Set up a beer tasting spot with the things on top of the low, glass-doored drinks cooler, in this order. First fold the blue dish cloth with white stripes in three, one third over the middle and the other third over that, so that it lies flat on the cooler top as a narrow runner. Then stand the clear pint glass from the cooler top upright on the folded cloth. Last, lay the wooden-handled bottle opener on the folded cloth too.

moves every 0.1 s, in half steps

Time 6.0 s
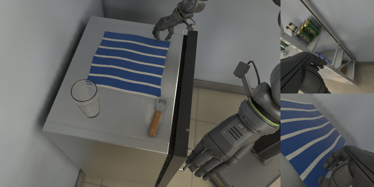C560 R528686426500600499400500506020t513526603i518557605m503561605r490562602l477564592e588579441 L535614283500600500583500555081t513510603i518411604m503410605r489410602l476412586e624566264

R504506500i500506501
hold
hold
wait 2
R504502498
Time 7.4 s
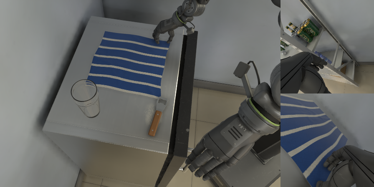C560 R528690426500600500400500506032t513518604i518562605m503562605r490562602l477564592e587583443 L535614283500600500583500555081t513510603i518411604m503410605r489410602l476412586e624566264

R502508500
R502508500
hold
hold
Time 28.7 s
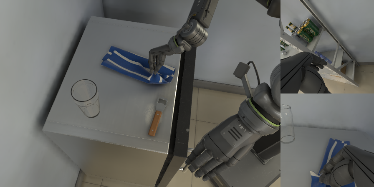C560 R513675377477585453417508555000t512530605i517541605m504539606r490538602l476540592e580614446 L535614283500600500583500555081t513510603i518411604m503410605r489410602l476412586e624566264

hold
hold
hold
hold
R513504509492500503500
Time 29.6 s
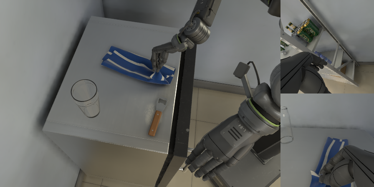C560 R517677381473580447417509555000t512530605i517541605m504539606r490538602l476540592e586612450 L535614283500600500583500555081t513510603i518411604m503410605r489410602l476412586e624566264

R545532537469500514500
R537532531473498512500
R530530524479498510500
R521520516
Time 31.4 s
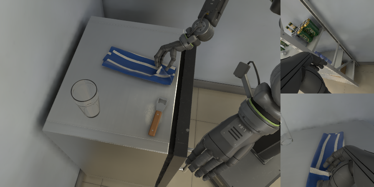C560 R524683387468567433415512552028t512519604i518560605m503559605r489560603l477561592e596612454 L535614283500600500583500555081t513510603i518411604m503410605r489410602l476412586e624566264

hold
R504492500504500498500
R504482502513500493500
R504470504523502488500
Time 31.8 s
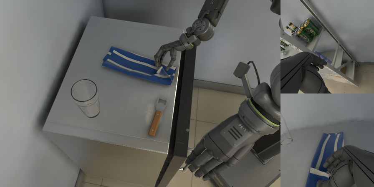C560 R524682387469568434416512552028t512519604i518560605m503559605r489560603l477561592e596611454 L535614283500600500583500555081t513510603i518411604m503410605r489410602l476412586e624566264

R504460504531502486500
R504454502535500483500
R504454502537500481500
R506454502537500481500
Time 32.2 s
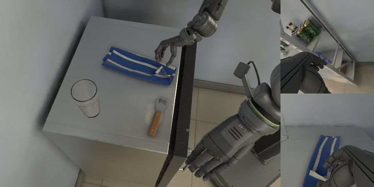C560 R524677388473579445417509555028t512519604i518560605m503559605r490560603l477561592e595606453 L535614283500600500583500555081t513510603i518411604m503410605r489410602l476412586e624566264

R506458502535500481500
R506468500527498486500
R506480500
R504490500508500495500
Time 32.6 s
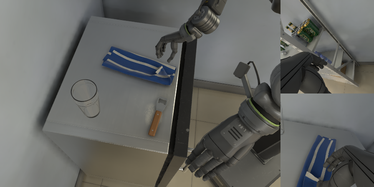C560 R525671389481590461417507556028t512519604i518560605m503559605r490560603l477561592e592605452 L535614283500600500583500555081t513510603i518411604m503410605r489410602l476412586e624566264

hold
hold
hold
hold
R499498492506488498500t500495500i500505500m500506500r500506500l500506500
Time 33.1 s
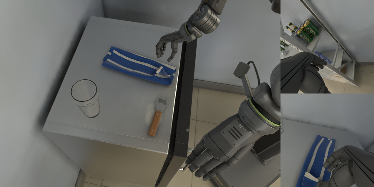C560 R525671389482591462418507556028t512519604i518560605m503559605r490560603l477561592e592605452 L535614283500600500583500555081t513510603i518411604m503410605r489410602l476412586e624566264

R499500486510476495500t500489500i500511500m500512500r500511500l500512500
R496500480515466493500t500485500i500515500m500515500r500513500l500513500
R494502476517460493500r500511499
R494502474519456492500m500506500
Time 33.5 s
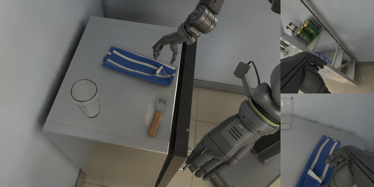C560 R524672387490594466410506544055t512506604i518574605m503573605r489573603l477575592e590605451 L535614283500600500583500555081t513510603i518411604m503410605r489410602l476412586e624566264

R494502472519456492500l500502499
R494502472519456492500r500501500
R494502472519456490500
R494502472519456490500
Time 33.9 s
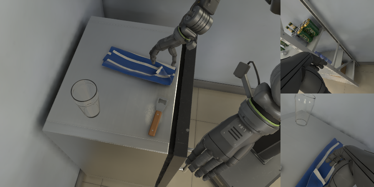C560 R523672383501597476403506522060t512503604i518575605m503575605r489576602l477574592e586606449 L535614283500600500583500555081t513510603i518411604m503410605r489410602l476412586e624566264

R494504472521454490500
R494502472521454492500
R494502472519454492500
R496502472519456490500
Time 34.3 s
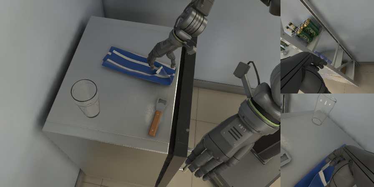C560 R522673379510599488401510499060t512503604i518575605m503575605r489576602l477574592e581608447 L535614283500600500583500555081t513510603i518411604m503410605r489410602l476412586e624566264

R496506472519456490500
R498516476517460493500
R500530480515466493500
R505544488510476495500
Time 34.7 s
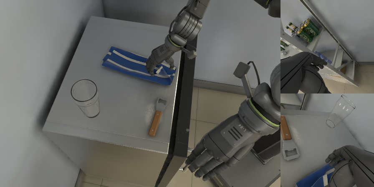C560 R522675375516599501404516479060t512503604i518575605m503575605r489576602l477574592e576612444 L535614283500600500583500555081t513510603i518411604m503410605r489410602l476412586e624566264

R510550495
R518544503
R527530510
R535516513
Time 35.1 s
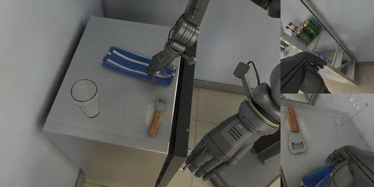C560 R523682375517598504405518473060t512503604i518575605m503575605r489576602l477574592e575613443 L535614283500600500583500555081t513510603i518411604m503410605r489410602l476412586e624566264

R541504517
R543496517
R546490518e534484519
R546490518e536484519
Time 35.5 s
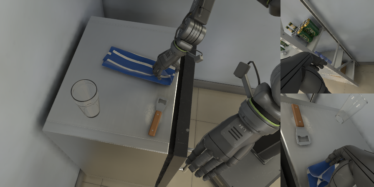C560 R529683378517599504405517473060t512503604i518575605m503575605r489576602l477574592e579610446 L535614283500600500583500555081t513510603i518411604m503410605r489410602l476412586e624566264

R546492520e535482517
R546498522
R544504525
R542510525
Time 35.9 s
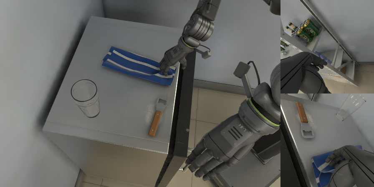C560 R536683382517599504405517473060t512503604i518575605m503575605r489576602l477574592e584607448 L535614283500600500583500555081t513510603i518411604m503410605r489410602l476412586e624566264

R540512527
R538516527
R536518527
R528522524
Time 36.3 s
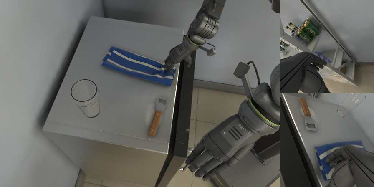C560 R542685386517599504405517473060t512503604i518575605m503575605r489576602l477574592e589603450 L535614283500600500583500555081t513510603i518411604m503410605r489410602l476412586e624566264

R519522517
hold
R506508504
hold
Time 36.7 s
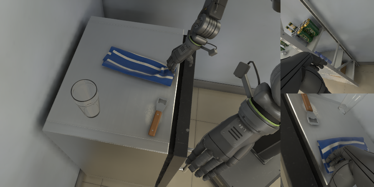C560 R544688389517598504405517473060t512503604i518575605m503575605r489576602l477574592e590603451 L535614283500600500583500555081t513510603i518411604m503410605r489410602l476412586e624566264

hold
hold
R500482498502506502500
R494466496502512504500
R479458490501524508500
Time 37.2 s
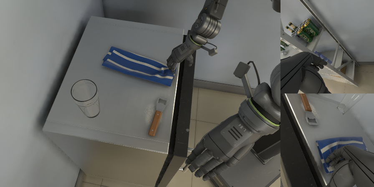C560 R543686389516599504405517476060t512503604i518575605m503575605r489576602l477574592e590602451 L535614283500600500583500555081t513510603i518411604m503410605r489410602l476412586e624566264

R467464485501536510500
R454478478501544512500
R450492472501546512500
R456512475499538510500
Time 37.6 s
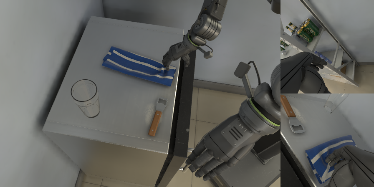C560 R537682386512599502401512496060t512503604i518576605m503575605r489576602l477574592e586606449 L535614283500600500583500555081t513510603i518411604m503410605r489410602l476412586e624566264

R468526480499528508500
R483536489
R494536494
R500528498
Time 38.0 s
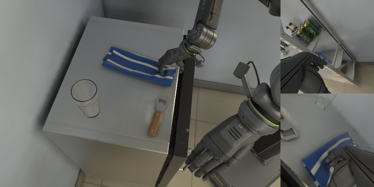C560 R532687383509600500401509508060t512503604i518576605m503575605r489576602l477574592e579611446 L535614283500600500583500555081t513510603i518411604m503410605r489410602l476412586e624566264

R502512498
R502492500
R500472500t500498500i500502500m500503500r500502500l499505498
R498452494494504504500t500492500i500508500m500508500r500508500l500506498
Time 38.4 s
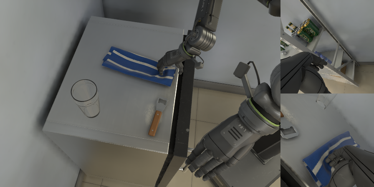C560 R532688383509600500401509508060t512503604i518576605m503576605r489576602l477574592e579611446 L535614283500600500583500555081t513510603i518411604m503410605r489410602l476412586e624566264

R491438489487506507500t501487499i500510500m500513500r500513500l500510496
R486432481479510514500i500511499m500512500
R480432477473510516500m500507500l500507497
R482442477473510516500r500502500l499505497
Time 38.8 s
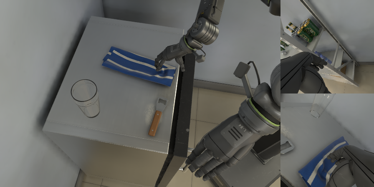C560 R530678380503600491401504511081t513490603i518588605m503589605r489589602l477584588e582609447 L535614283500600500583500555081t513510603i518411604m503410605r489410602l476412586e624566264

R484454481477508514500r500501500l499504498
R491470487485506509500
hold
hold
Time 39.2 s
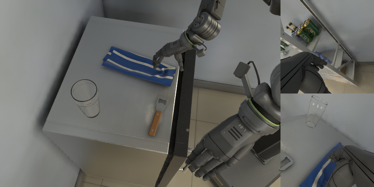C560 R528672378497598480401500515081t513490603i518589604m503589605r489590602l476587586e584607448 L535614283500600500583500555081t513510603i518411604m503410605r489410602l476412586e624566264

hold
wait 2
R494496496498500502500
R473490488496500504500
R440482477489500509500
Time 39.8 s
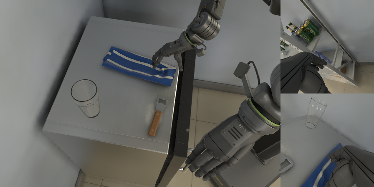C560 R527672377497598480401500515081t513490603i518589604m503589605r489590602l476588586e584608448 L535614283500600500583500555081t513510603i518411604m503410605r489410602l476412586e624566264

R405470461481502516500e454518476
R375460448471504518500e441522467 Le498502500
R353450439460506521500
R341444438450510522500
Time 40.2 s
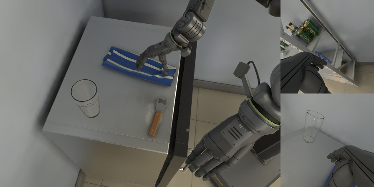C560 R509667369489594467402494517081t513490603i518589604m503589605r489590602l476588586e575611444 L535614283500600500583500555081t513510603i518411604m503410605r489410602l476412586e624566264

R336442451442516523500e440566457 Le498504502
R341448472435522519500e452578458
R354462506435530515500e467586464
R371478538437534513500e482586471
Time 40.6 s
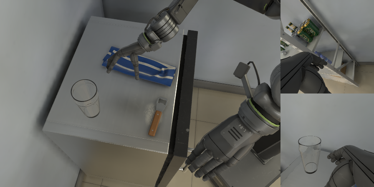C560 R484658361477578441404493528081t513490603i518589604m503589605r489590602l476588586e567621437 L535614283500600500583500555081t513510603i518411604m503410605r489410602l476412586e624566264

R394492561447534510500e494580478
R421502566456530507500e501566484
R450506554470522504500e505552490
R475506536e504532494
